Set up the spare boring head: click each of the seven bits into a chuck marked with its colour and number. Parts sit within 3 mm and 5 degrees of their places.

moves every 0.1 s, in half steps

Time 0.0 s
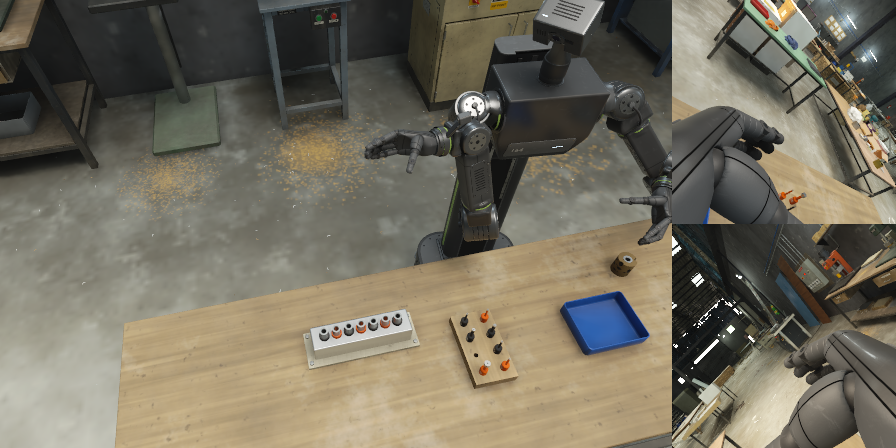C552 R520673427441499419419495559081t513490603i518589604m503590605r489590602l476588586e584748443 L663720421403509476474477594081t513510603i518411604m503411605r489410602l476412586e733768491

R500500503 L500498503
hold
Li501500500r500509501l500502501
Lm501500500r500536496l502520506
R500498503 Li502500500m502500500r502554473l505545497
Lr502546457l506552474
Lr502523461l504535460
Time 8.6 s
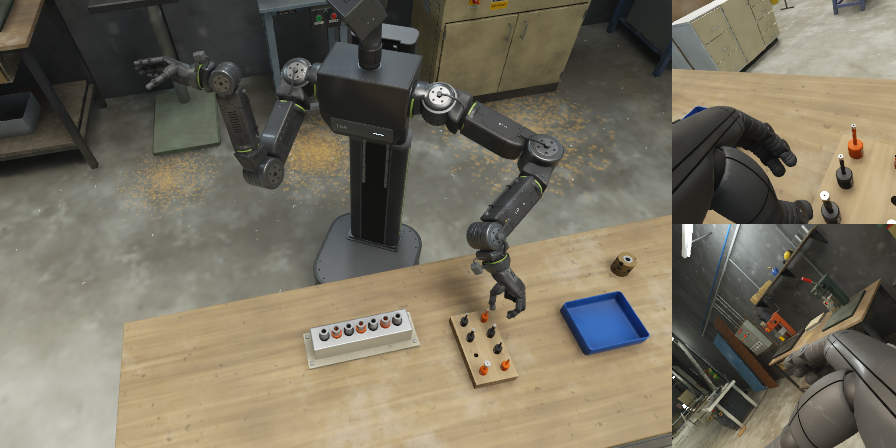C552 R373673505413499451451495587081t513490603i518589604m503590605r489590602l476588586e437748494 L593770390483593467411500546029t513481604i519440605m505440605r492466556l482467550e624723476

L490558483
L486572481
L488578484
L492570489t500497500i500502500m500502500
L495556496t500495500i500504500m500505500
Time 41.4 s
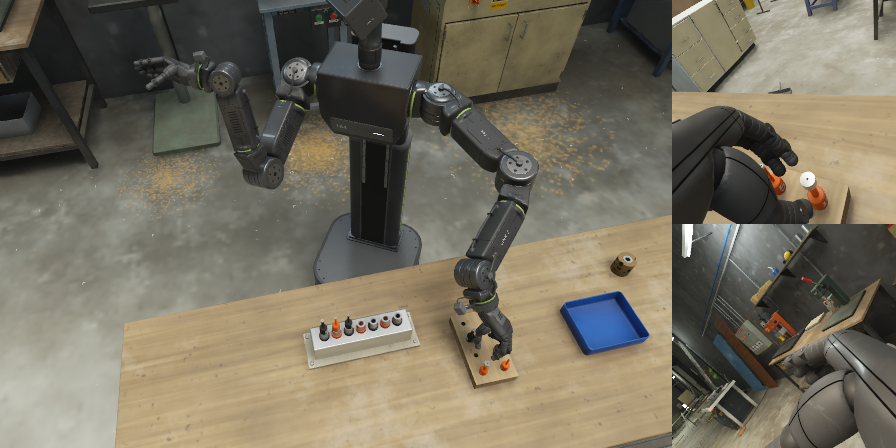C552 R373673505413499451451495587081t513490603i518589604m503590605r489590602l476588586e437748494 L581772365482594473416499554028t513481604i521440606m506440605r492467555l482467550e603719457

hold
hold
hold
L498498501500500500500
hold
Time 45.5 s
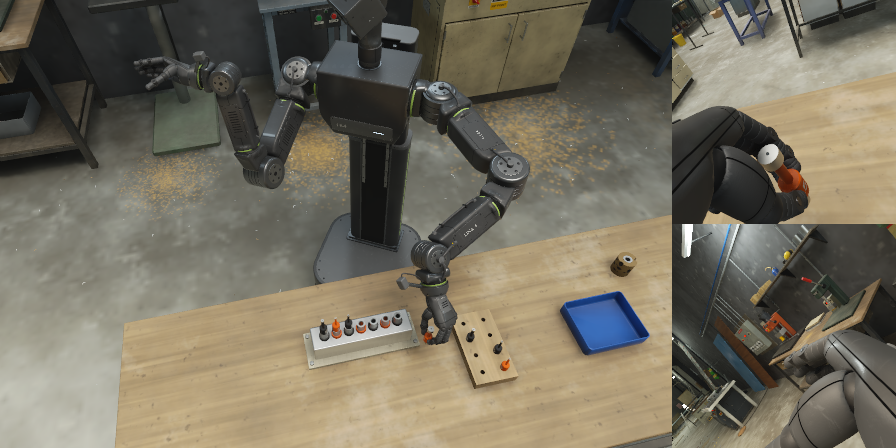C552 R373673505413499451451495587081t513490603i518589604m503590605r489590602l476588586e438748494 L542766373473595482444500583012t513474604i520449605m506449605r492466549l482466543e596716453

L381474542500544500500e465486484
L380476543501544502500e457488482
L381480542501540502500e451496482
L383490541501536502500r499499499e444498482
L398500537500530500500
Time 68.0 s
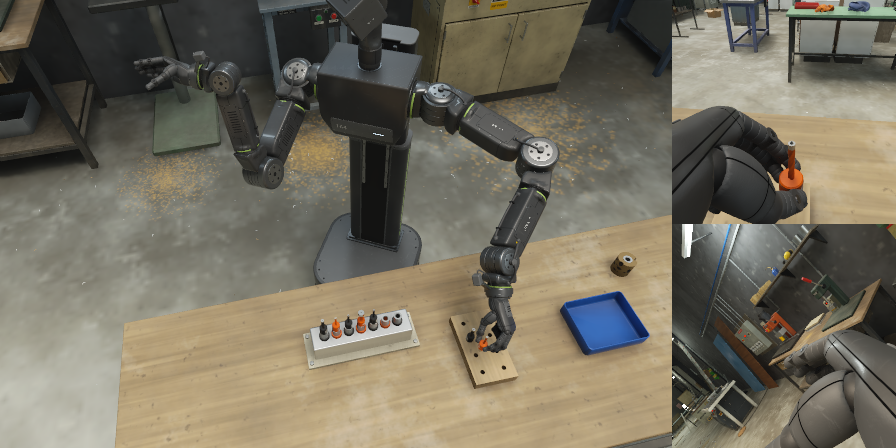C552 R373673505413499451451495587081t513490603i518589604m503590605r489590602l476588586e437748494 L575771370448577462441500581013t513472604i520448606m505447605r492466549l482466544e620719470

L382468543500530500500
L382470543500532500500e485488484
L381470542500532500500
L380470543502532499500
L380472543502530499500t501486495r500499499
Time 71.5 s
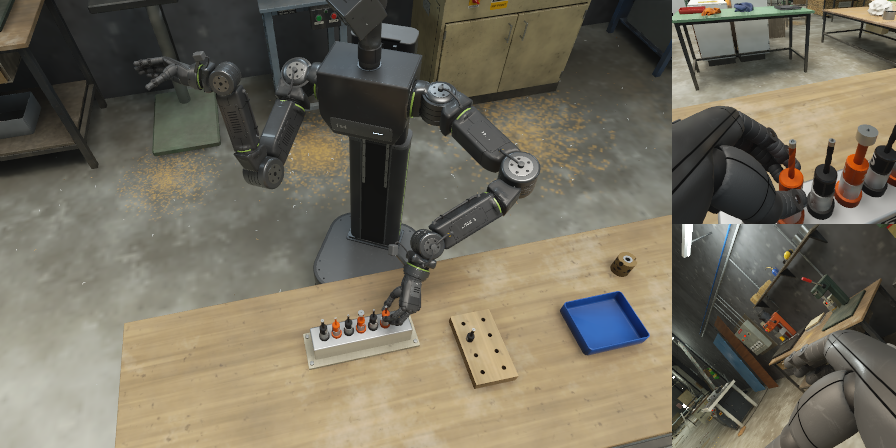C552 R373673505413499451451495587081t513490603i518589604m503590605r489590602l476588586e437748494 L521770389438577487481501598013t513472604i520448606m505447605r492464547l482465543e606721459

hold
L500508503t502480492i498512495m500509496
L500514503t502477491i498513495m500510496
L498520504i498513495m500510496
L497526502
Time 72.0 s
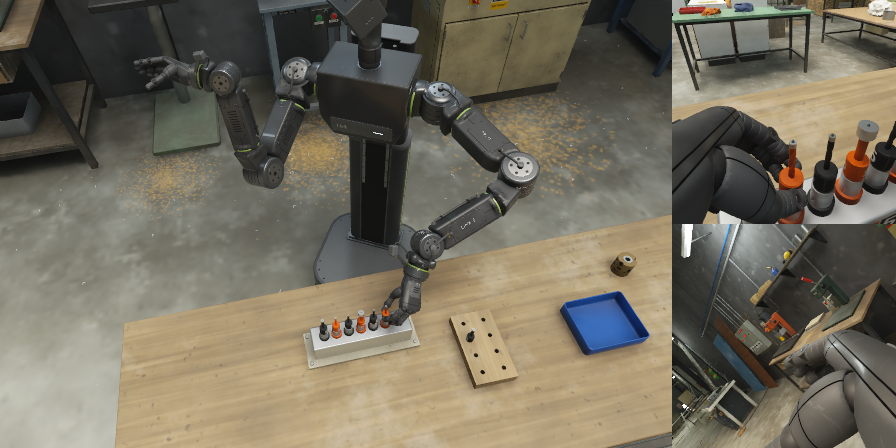C552 R373673506413499451451495587081t513490603i518589604m503590605r489590602l476588586e437748494 L521771389438577487481502598012t513472604i521449605m505447604r492464547l482465543e606722459

L497526502
L498526501
hold
hold
Lt502476490i497512496
hold
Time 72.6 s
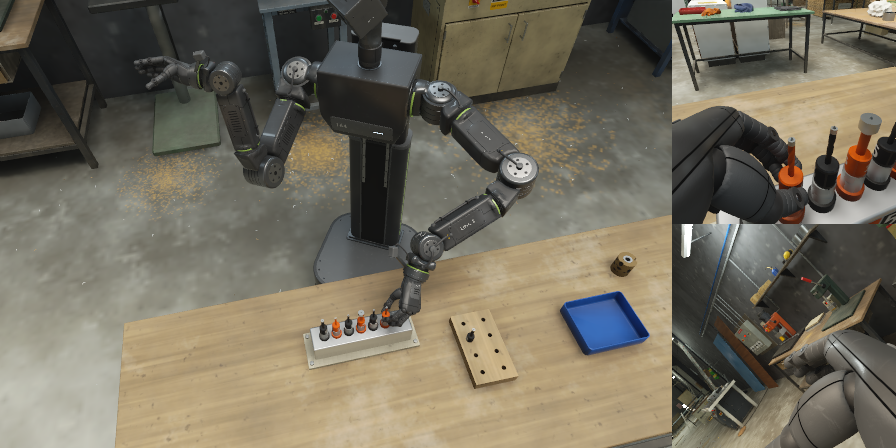C552 R373673506413499451451495587081t513490603i518589604m503590605r489590602l476588586e438748494 L521772389438577487481502598011t514471604i521448605m506447604r492464547l482465543e605723459

hold
L498506501
L500496503t501482493i498509497m499508497
L500494503t500494498i499503499m500503499
L500494503t500501500i500499500m501500500
L500496503t501501500m500499500
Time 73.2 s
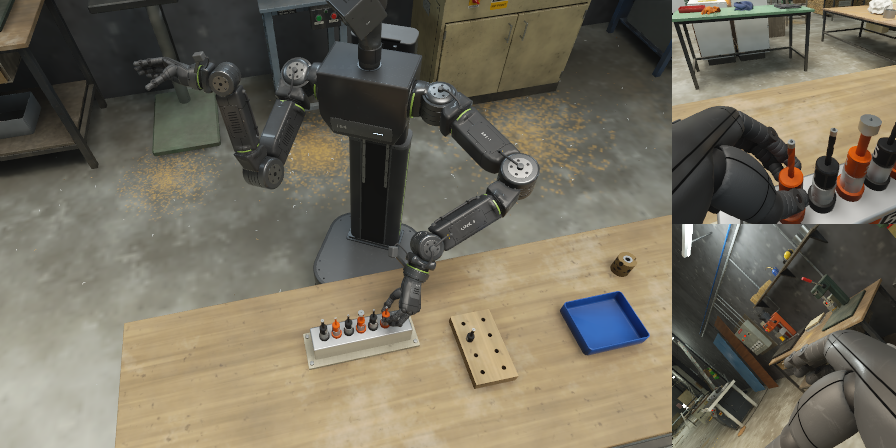C552 R373673505413499451451495587081t513490603i518589604m503590605r489590602l476588586e437748494 L521772389438578487481501598014t514473604i521447606m506446604r492464547l482465543e606722459

Lt501501500i500498500m500498500
L502496503t501502500i500498500m500497500
L508490504t500506500i500493500m500494500r500501501l500500501
L532478506t499507500i500495500m500494501r500502503l501502502e522482513
L559466508500496500500i499496500m500497501r500501505l500501504e539476526
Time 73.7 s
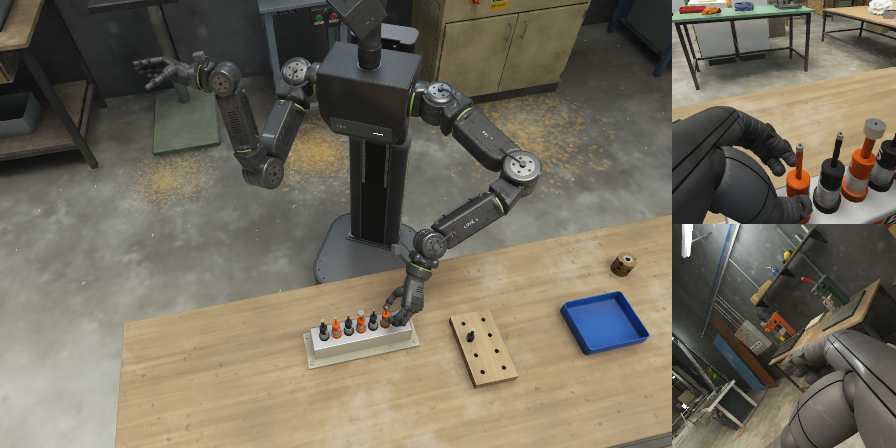C552 R373673505413499451451495587081t513490603i518589604m503590605r489590602l476588586e437748494 L524770389438578487481501598027t514479604i521441606m506440605r492466549l482466544e607721460

L595470506500488500500m500500501r500501504l500501503e556478541
L619480505502478499500t499501500
L634496502502470499500r500499503l500500501
L639506498502464499500r500499503l500500501
L639512498502460499500r500500503
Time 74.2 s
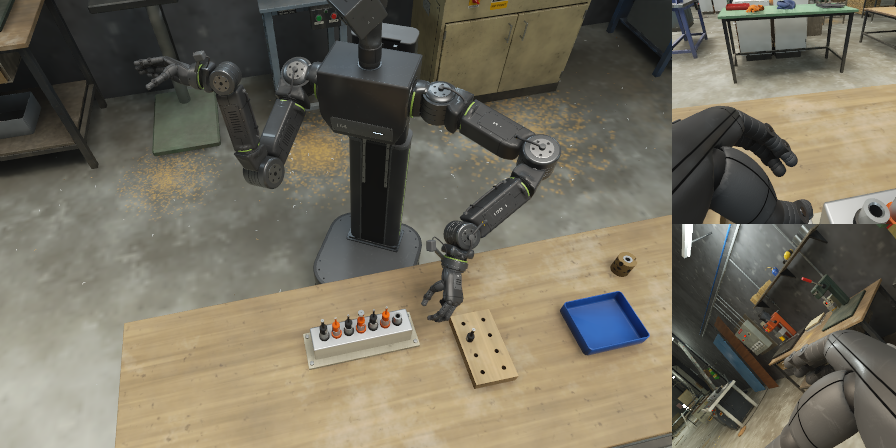C552 R373673505413499451451495587081t513490603i518589604m503590605r489590602l476588586e438748494 L550767389442578476463500593029t513481604i520440606m506440605r492465554l482467547e620718471

L640514497502460499500l500500501
L639518498500460497500r500501501l501501503
L633518497500464497500
L614520499500472497500
L587518499502480499500
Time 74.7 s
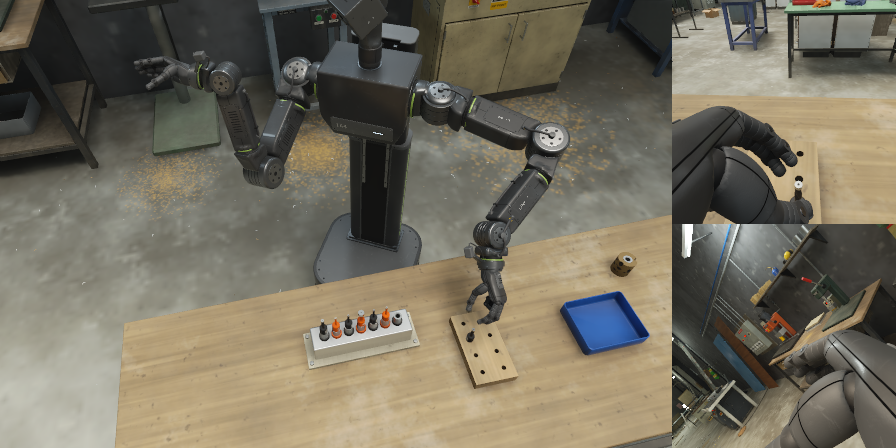C552 R373673505413499451451495587081t513490603i518589604m503590605r489590602l476588586e438748494 L579772388451579463440500580029t513481604i520440606m506440605r492466555l482468550e629718482

L551512502
hold
L507500502
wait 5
L497498502
hold
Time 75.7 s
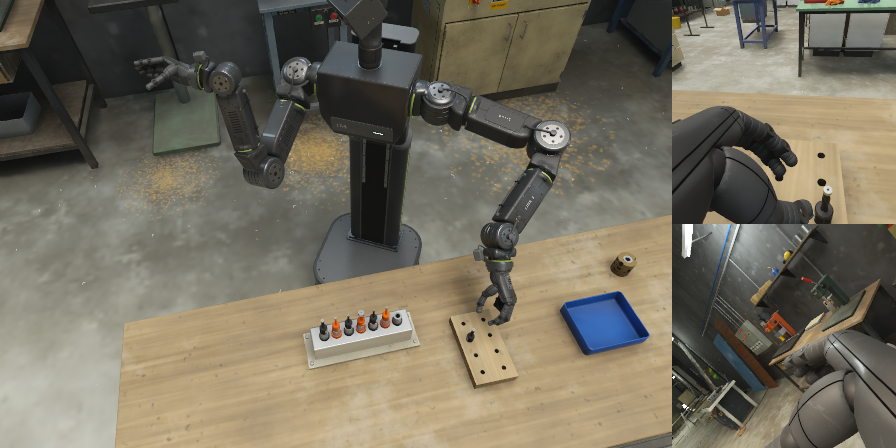C552 R373673505413499451451495587081t513490603i518589604m503590605r489590602l476588586e438748494 L583773388452579462438500578029t513481604i520440606m506440605r492466555l482468550e630718484

hold
hold
L490512497
L482526489
L470546480
L466558475e464516449
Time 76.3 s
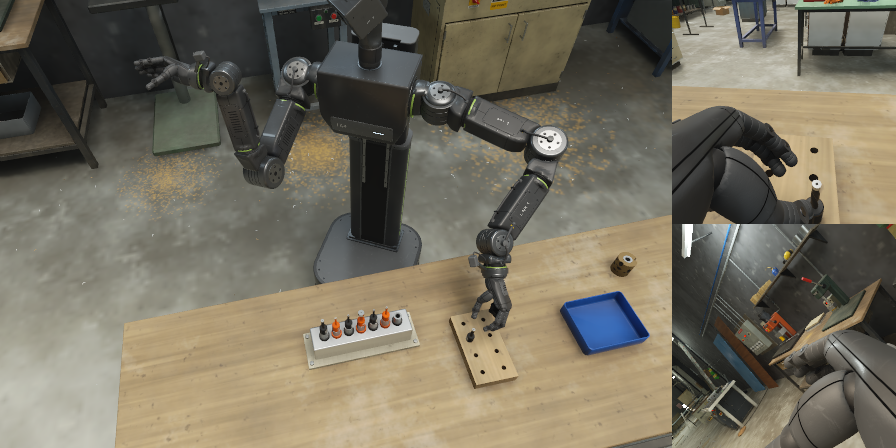C552 R373673505413499451451495587081t513490603i518589604m503590605r489590602l476588586e438748494 L580778385452579462438500578029t513481604i520440606m506440605r492466555l482468550e628719481

L469564478e464518452
L476558485t500498500i500504500m500503500
L486548495t500496500i500506500m500505500
L494536499t500496500i500506500m500506500
L500522503t500496501i500507500m500506500
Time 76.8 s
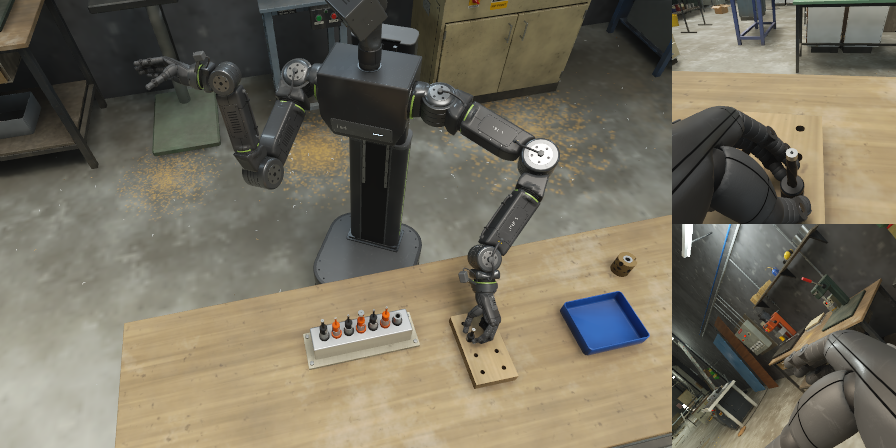C552 R373673505413499451451495587081t513490603i518589604m503590605r489590602l476588586e437748493 L577790383452579462438500578020t513478604i520446606m506445606r492466555l482468550e622723474

L500510503500498500500t500496501i500507500m500506500
Lt500496500i500507500m500506500
Lt500498499i500502499m500501499
Lt500492497i499504498m499503498l500499499
Lt501486496i499506497m499505497r500500498l500500498
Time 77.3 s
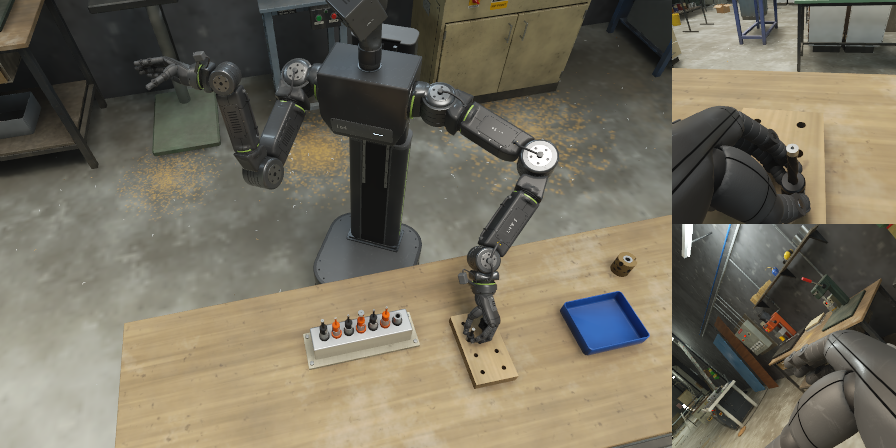C552 R373673505413499451451495587081t513490603i518589604m503590605r489590602l476588586e437748493 L577791382452579462437500578014t513476604i520450606m505449605r492466555l482467550e622724474

Lt501483495i498508497m499507497
Lr500500497l501500498
L500488503m500507497l501500498
L498474501i499508497r500500498
L497450502r500500498l500500498
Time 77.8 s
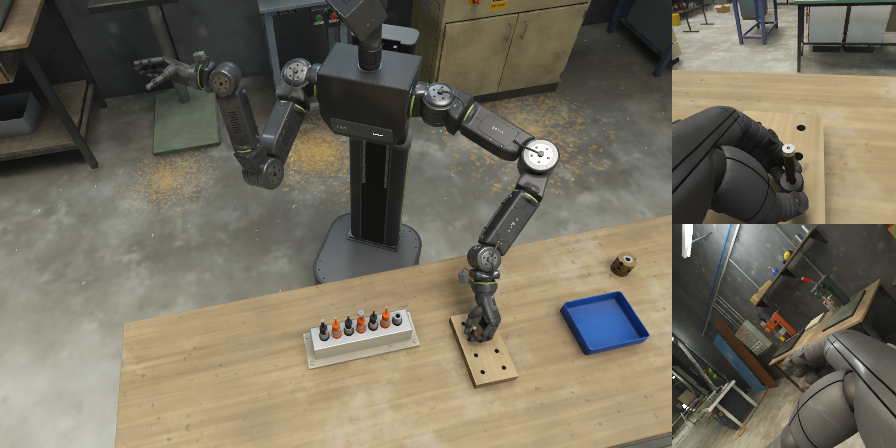C552 R373673505413499451451495587081t513490603i518589604m503590605r489590602l476588586e437748493 L577788382452579462437500578013t512475604i520450605m505449605r492467552l483467547e622723474

L492428503
L470414507500506500500r500500498l500500498
L438410511499516498500
L408418517499528498500r500500498l500499498
L389428519499536498500
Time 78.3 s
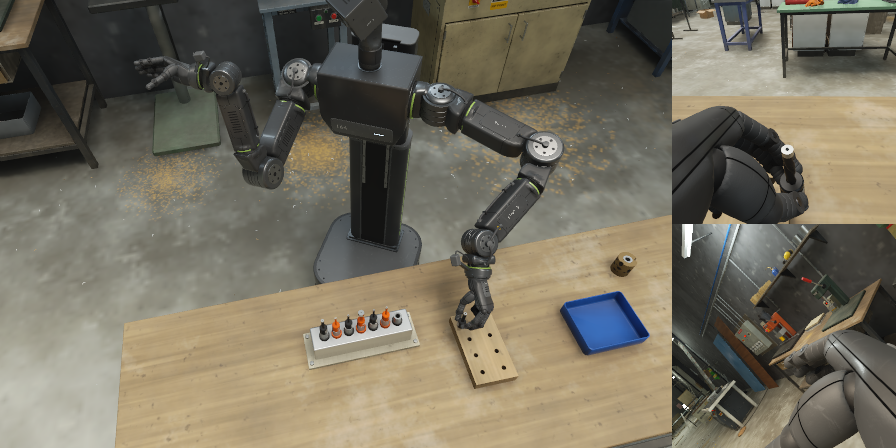C552 R373673505413499451451495587081t513490603i518589604m503590605r489590602l476588586e437748493 L566772384449579466445500584012t512475604i520451605m505449605r492467549l482467544e624719475

L379440519500540500500e473482468
L374446519500544500500t502485495r499499499l500499499
L373458521499542498500
L374472522499540498500
L387486520499532498500
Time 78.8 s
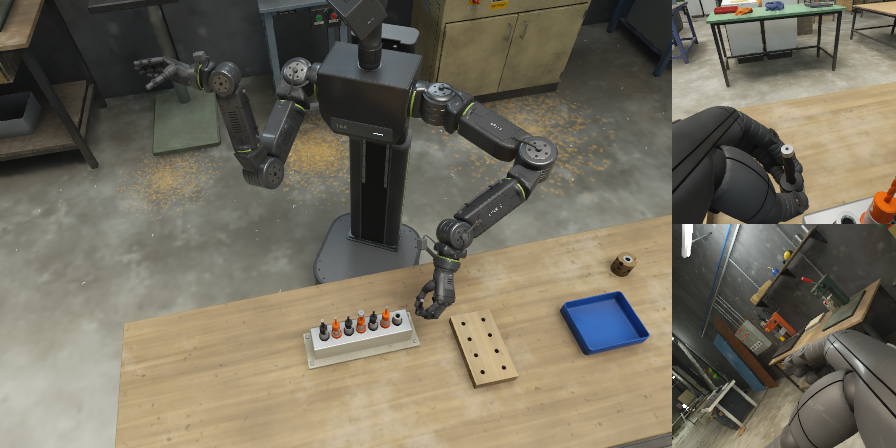C552 R373673505413499451451495587081t513490603i518589604m503590605r489590602l476588586e437748494 L539762388442580483473501596012t513474604i521451605m505449605r491466548l482466543e617716467

L412500516500524500500r500499499l500499500
L443506510500514500500
L470504507
hold
hold
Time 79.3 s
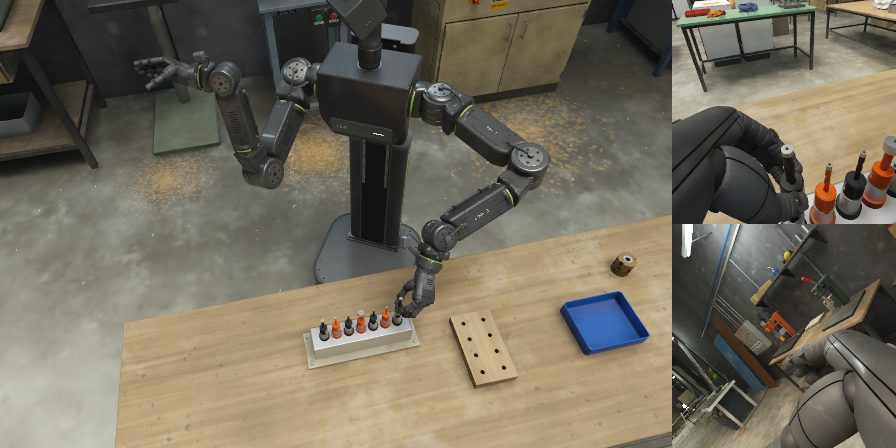C552 R373673505413499451451495587081t513490603i518589604m503590605r489590602l476588586e437748494 L529763390441580488481501598012t513474604i521451605m505449605r491465547l482465543e611717463

hold
hold
L500504503504500495500
L498508504506500491500
L498514504506500491500e487490490
L500516503
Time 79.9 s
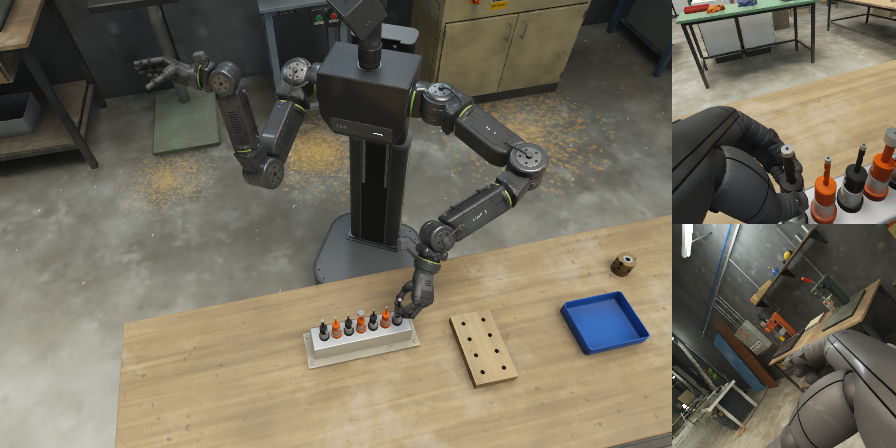C552 R373673505413499451451495587081t513490603i518589604m503590605r489590602l476588586e437748494 L529765390445583490481499598012t513474604i521451605m505449605r491465547l482465543e610717462

L500518503
L500518503
L500518503
L500516503
hold
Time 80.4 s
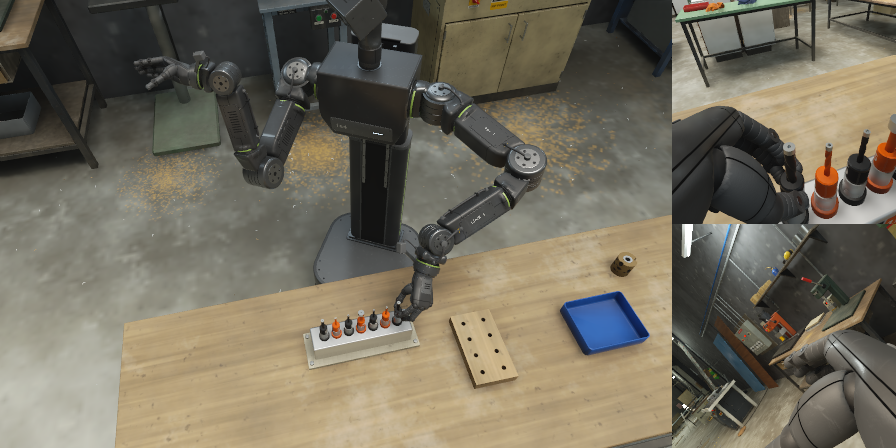C552 R373673506413499451451495587081t513490603i518589604m503590605r489590602l476588586e437748494 L529769390445583490481499598012t513474604i521450605m505449605r491465547l482465543e609717461

hold
L498504501
hold
hold
hold
L500506503t503479492i497512496m499510496r500499500
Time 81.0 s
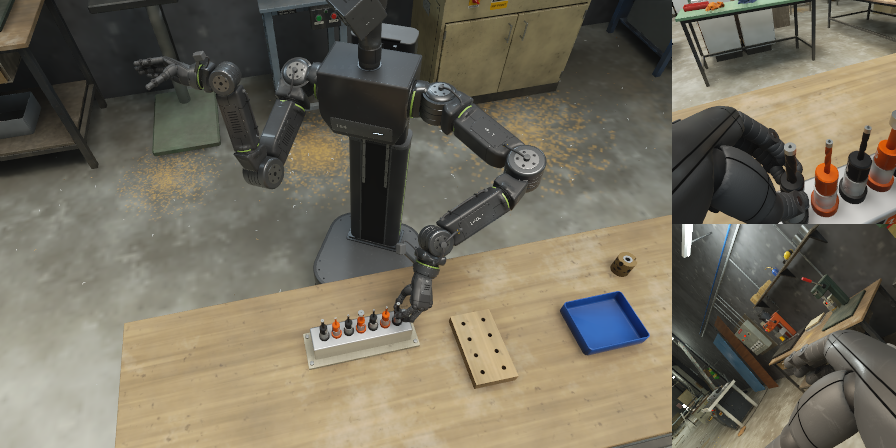C552 R373673505413499451451495587081t513490603i518589604m503590605r489590602l476588586e437748494 L529769390445583490481499598012t513474604i521450605m505449605r491465547l482465543e609718461

L500514503t503476491i497513495m499512495
L498520504t503476490i497514495
L498524504
L498526504i497514494
L497526502t501477491
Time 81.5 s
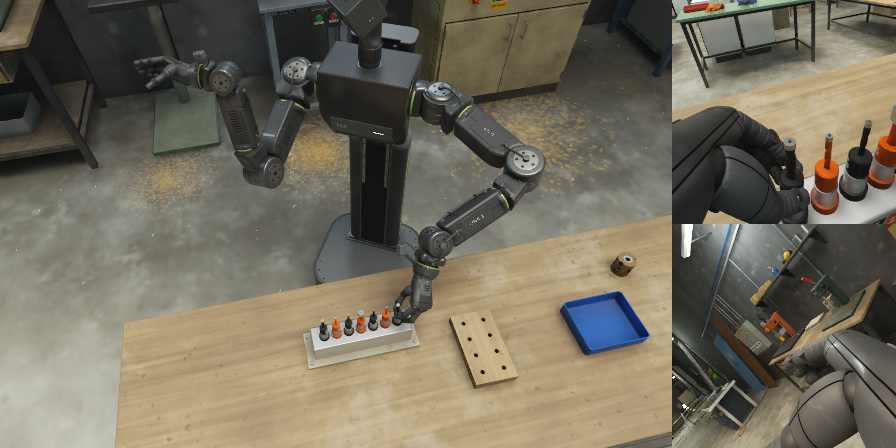C552 R373673506413499451451496587081t513490603i518589604m503590605r489590602l476588586e437748494 L529771390445583489481500598011t515473604i521450606m505449605r492464547l482465543e609719461

L498524501i497513495
hold
hold
L498506501
L500496503t500482493i498510496m500509496
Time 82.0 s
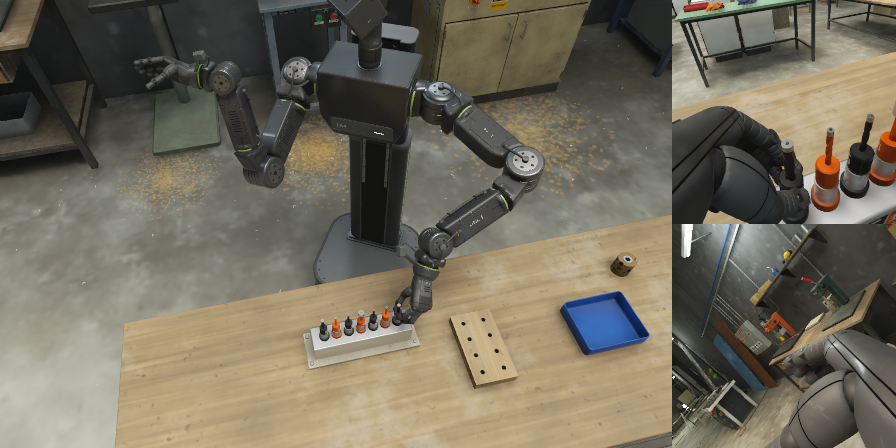C552 R373673506413499451451495587081t513490603i518589604m503590605r489590602l476588586e438748494 L529772390445583489481500598011t515473604i521451605m505449605r492464547l482465543e608719461

L498494501t500494498i499503499m500503499
L498494501t500501500i500499500m500499500
hold
L498498504t501501500i500498500m500498500
L501496504t501501500i500497500m500497500
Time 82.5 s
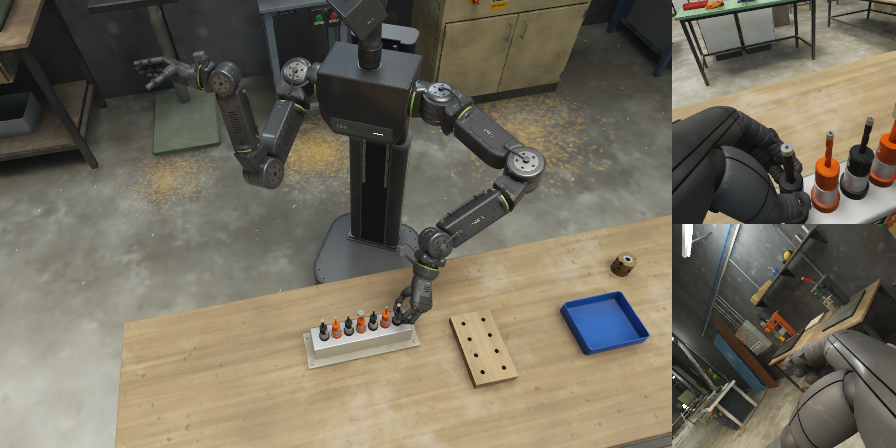C552 R373673505413499451451495587081t513490603i518589604m503590605r489590602l476588586e437748494 L529772390445583490481499598015t514476604i521449606m505447605r492464547l482465543e609719461

L505494504t500505500i500493500m500494500r500501501l500501501
L515482506t499506500i500492500m500492500r500501504l500500502
L526470508t498504500m501495500r500501503l500501503
L544448512i499497500r500502504l501502503
L558428514r500501504l501502504
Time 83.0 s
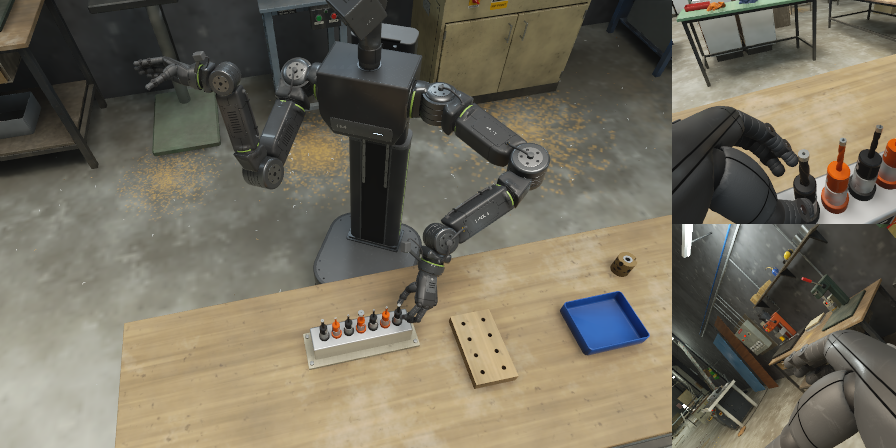C552 R373673505413499451451495587081t513490603i518589604m503590605r489590602l476588586e437748494 L533767391445583490481499598028t514481604i520441606m505440605r492466551l482466546e612717463

L562410516l500500502
L561406514r500499503l500500502
L550420513r500500502
L536438511l501501502
L520464507l500500501
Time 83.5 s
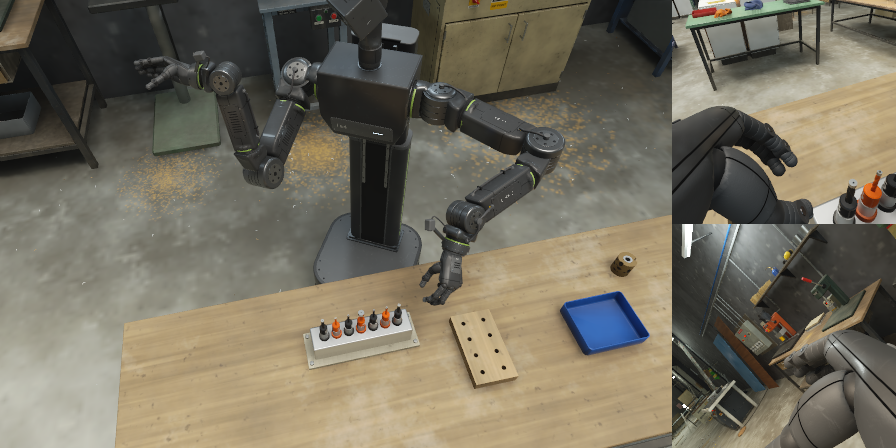C552 R373673506413499451451495587081t513490603i518589604m503590605r489590602l476588586e437748494 L545750394445583490481499598028t513481604i520441606m506440605r492466555l482467549e621712472

Ll500500501
hold
hold
hold
hold
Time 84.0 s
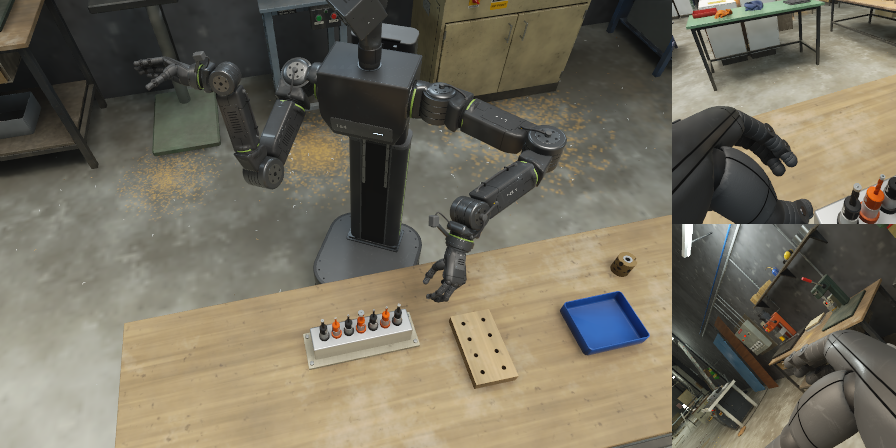C552 R373673505413499451451495587081t513490603i518589604m503590605r489590602l476588586e437748494 L546748394445583490481499598028t513481604i520441606m506440605r492466555l482467550e622712473

hold
hold
hold
hold
hold
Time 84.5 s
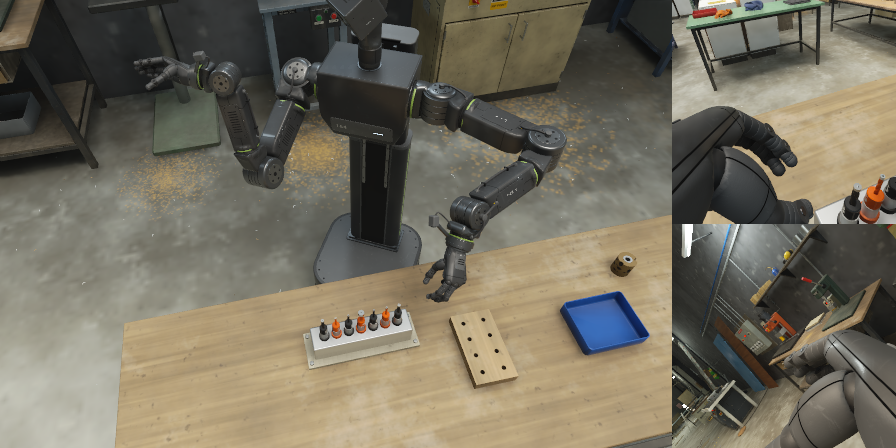C552 R373673505413499451451495587081t513490603i518589604m503590605r489590602l476588586e437748494 L546748394445583490481499598028t513481604i520441606m506440605r492466555l482467550e622712473

done
